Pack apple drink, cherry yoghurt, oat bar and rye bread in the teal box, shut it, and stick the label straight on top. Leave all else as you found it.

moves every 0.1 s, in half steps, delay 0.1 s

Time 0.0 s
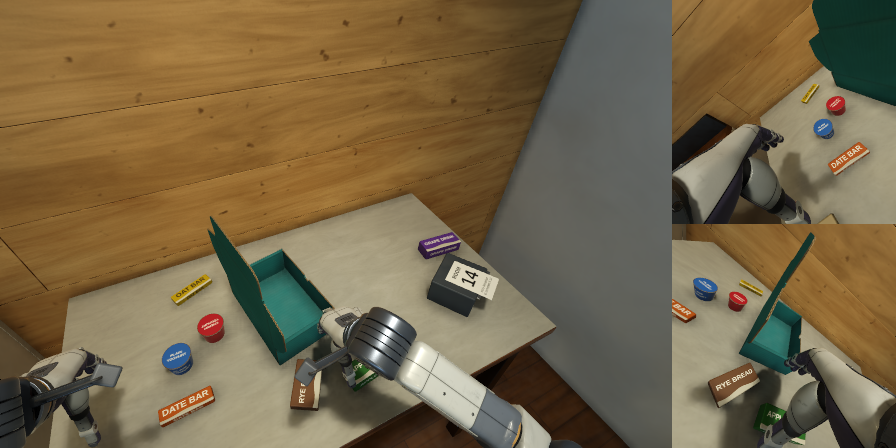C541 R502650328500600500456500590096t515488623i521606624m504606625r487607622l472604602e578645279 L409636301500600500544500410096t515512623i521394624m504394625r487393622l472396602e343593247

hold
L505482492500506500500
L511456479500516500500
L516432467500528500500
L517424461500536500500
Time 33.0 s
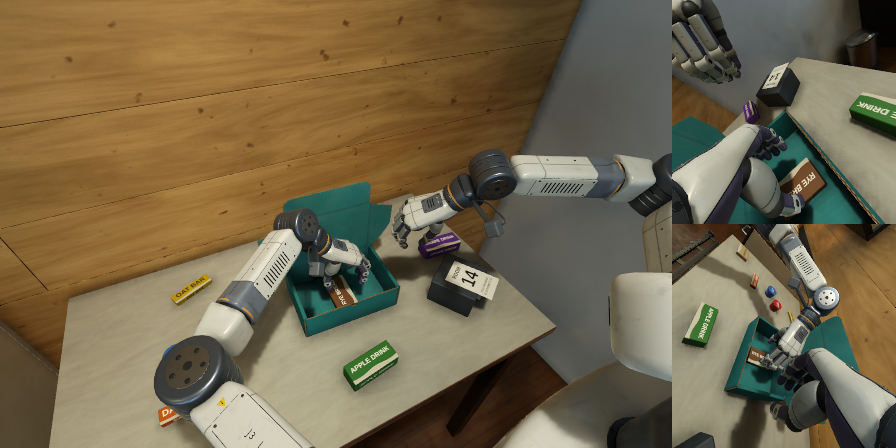C541 R545632385497597523400499492025t515527624i521567625m504567625r487568622l473569610e652588375 L508662380500600501403500477066t515494624i521413625m504413625r487413622l472411609e454620302

L514460462500540500500
L514474455500542500500
L512484454498542499500
L510498450497542501500
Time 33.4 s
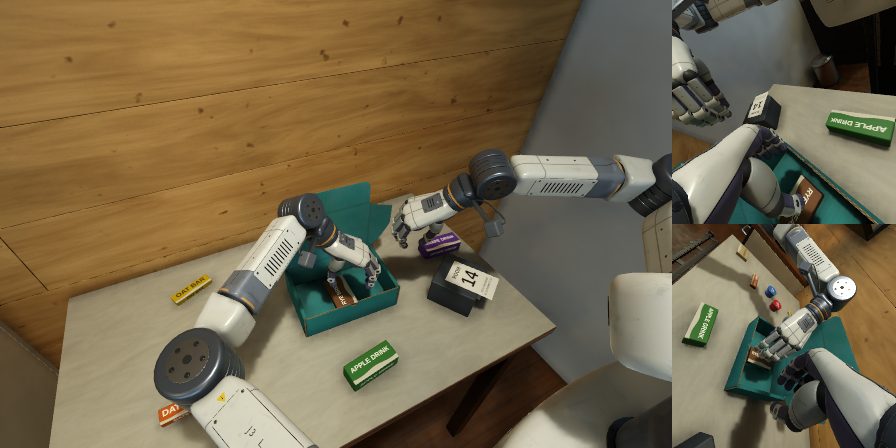C541 R545632385497597523400499492025t515527624i521567625m504567625r487568622l473569610e652588375 L511653371500600501400500509066t515494624i521413625m504413625r487413622l472411609e455617304

L510504450500540500500e498500499
L510510450500540500500
L510512450500540500500
L511516448497540501500
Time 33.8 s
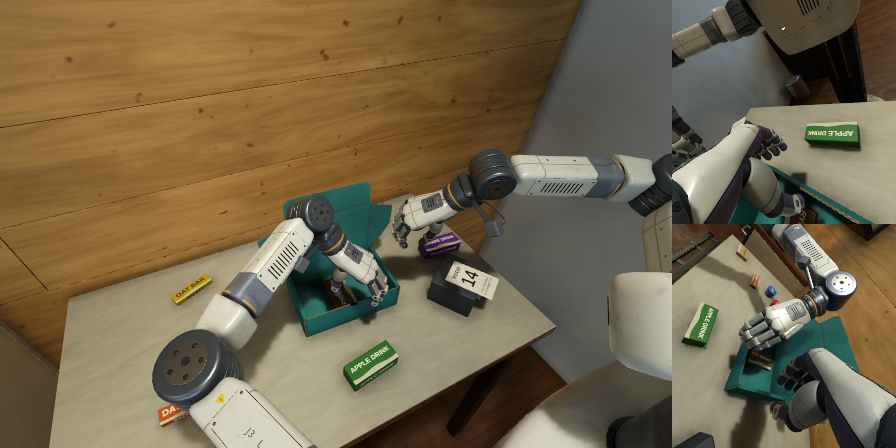C541 R545632385497597523400499492025t515527624i521567625m504567625r487568622l473569610e652588375 L513653362500600501406500534066t515494624i521413625m504413625r487413622l472411609e454618303

L513514449498540499500
L514516447500542500500
L512518446500540500500e498506496
L514520443500540500500e498504496
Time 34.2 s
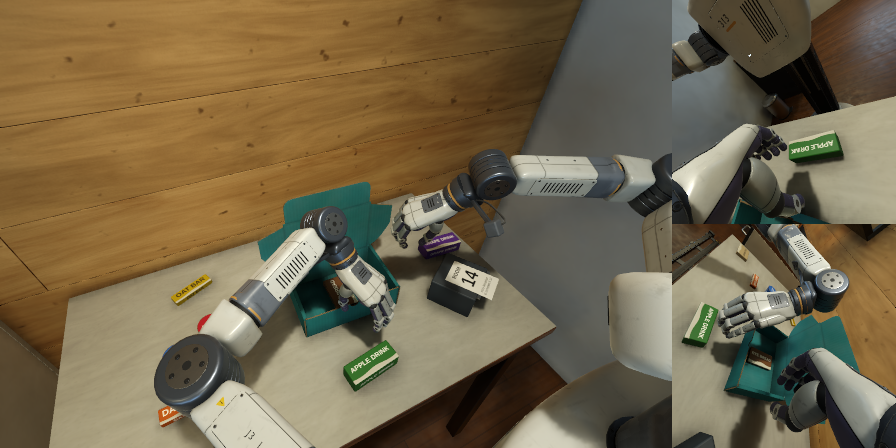C541 R545632385497597523400499492025t515527624i521567625m504567625r487568622l473569610e652588375 L515657351500600500420500560066t515494624i521413625m504413625r487413622l472411609e454620302

L517522442500540500500
L518524448500534500500
L517524457497528501500
L512514477497516501500
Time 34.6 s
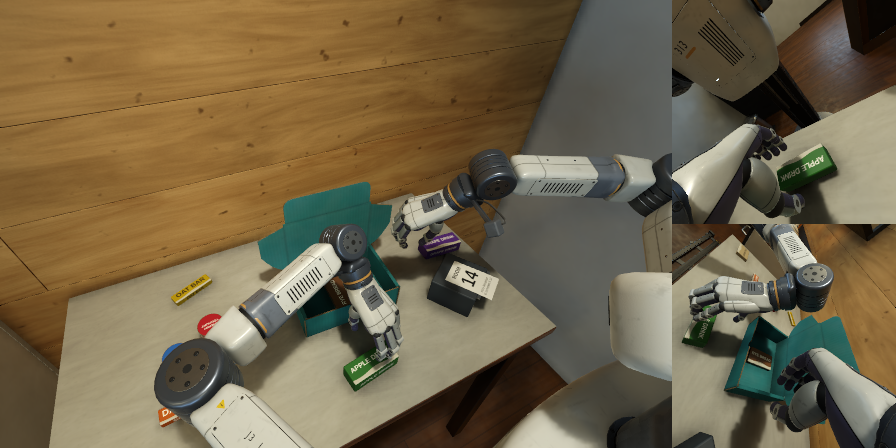C541 R545632385497597523400499492025t515527624i521567625m504567625r487568622l473569610e652588375 L519661340500600501439500580066t515494624i521413625m504413625r487413622l472411609e454622302

L505506492
hold
hold
hold
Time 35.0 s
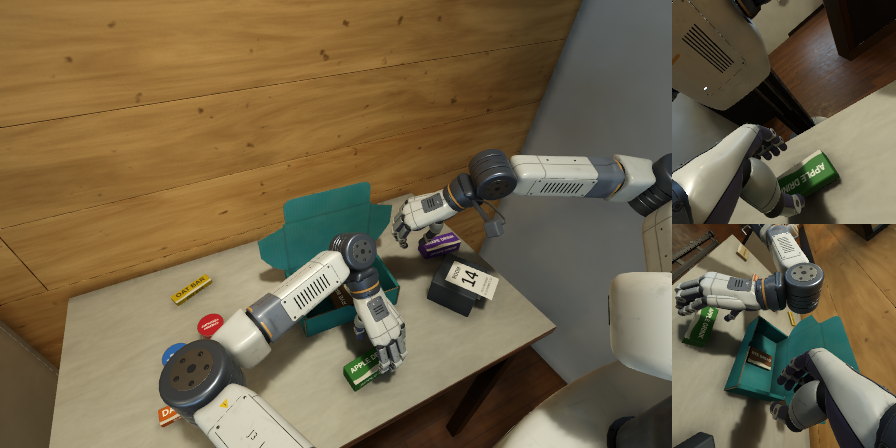C541 R545632385497597523400499492025t515527624i521567625m504567625r487568622l473569610e652588375 L520663336500600500445500584066t515494624i521413625m504413625r487413622l472411609e454624302

L500530500
L500560500t500495500i500505500m500505500r500505500l500503500
L498570499l500503500
L499556502503500499500l500502500
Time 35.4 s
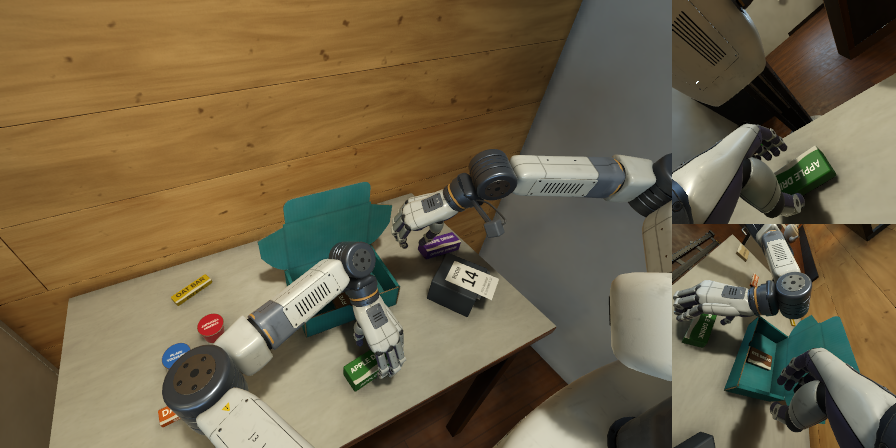C541 R545632385497597523400499492025t515527624i521567625m504567625r487568622l473569610e652588375 L520672336500600499445501584059t516491624i521416625m504416625r487416622l473416611e455629301

L500532500t500496500i500502500m500501500l500500499e501508498
L500512500t499500500l499497498
Lt500496500i500503500m500501500l499498498
L500500500t500496500i500505500m500505500r500505500l499496498
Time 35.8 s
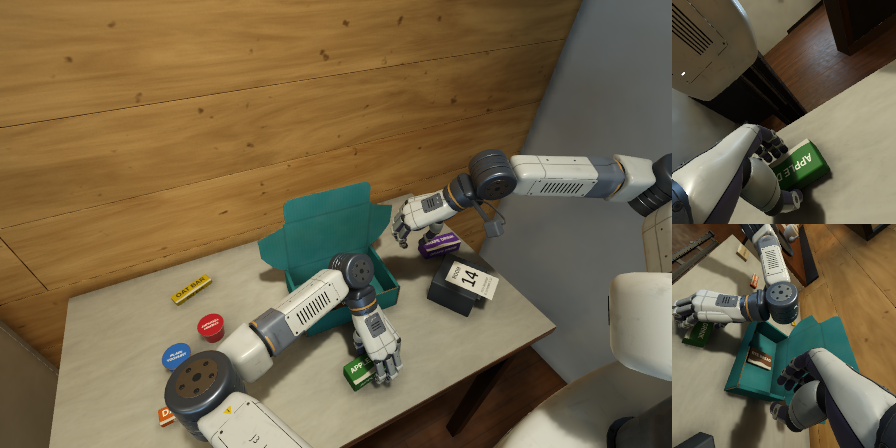C541 R545632385497597523400499492025t515527624i521567625m504567625r487568622l473569610e652588375 L520677336500600501445500584055t515488624i521419625m504418625r487417622l473417611e455630301

Lt500495500i500505500
Lt500496500i500505500m500505500r500505500l500501499
Lt500496500i500505500m500505500r500505500l500504500
Lt500496500i500505500m500505500r500505500l500505500
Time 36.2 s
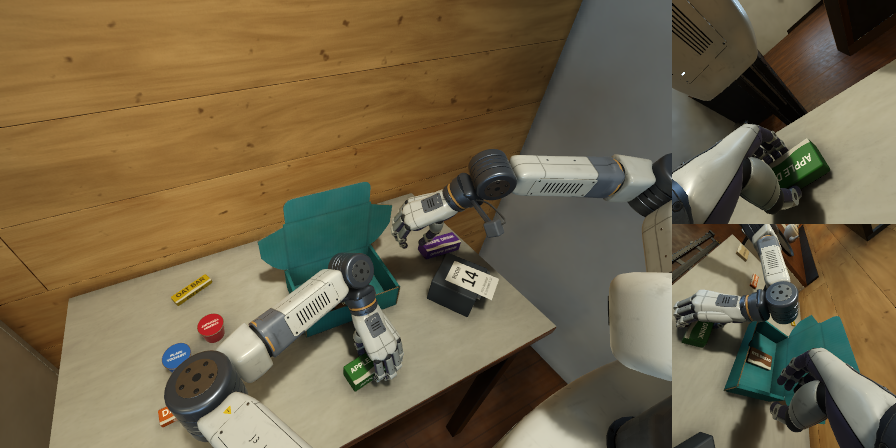C541 R545632385497597523400499492025t515527624i521567625m504567625r487568622l473569610e652588375 L520677336500600501445500584045t515484625i521424625m504423625r487423622l473417609e455630301

Lt499500500i500501500m499500500r500506500l500506500
Lt500495500i500501500m500499500r500501500l500508500
Lt500490498i500503499m500500499r500501499
Lm501502499r500501499
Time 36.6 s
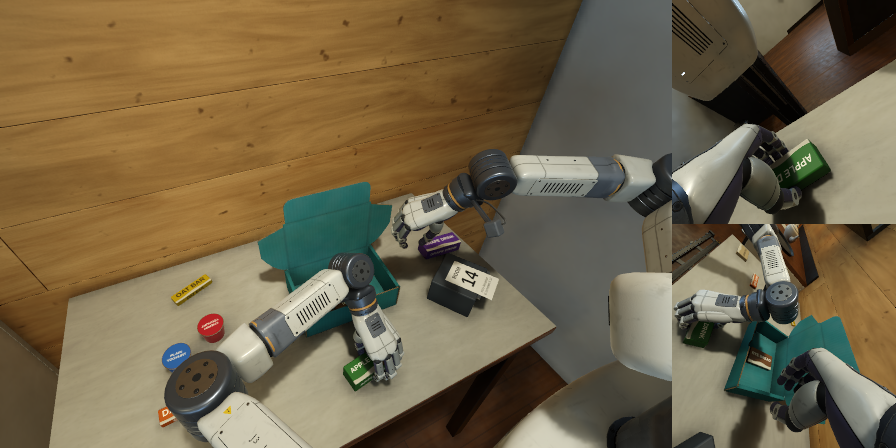C541 R545632385497597523400499492025t515527624i521567625m504567625r487568622l473569610e652588375 L520677336500600501445500584045t515484625i521425626m504424625r487426622l472425609e455630301

Lt500490498i500505499m500503499l500503500
Lm500503500r500501500
hold
hold
L498476503500490500500
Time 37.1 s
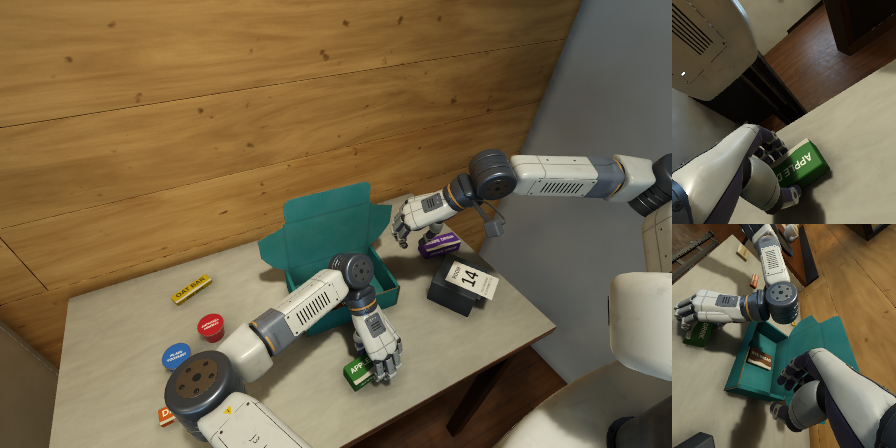C541 R545632385497597523400499492025t515527624i521567625m504567625r487568622l473569610e652588375 L520677336500600501445500584043t516482624i521425625m504425625r487425622l472429609e455630301

L495450508500478500500
L491434518500470500500
L488432523500464500500
L485438528498462499500
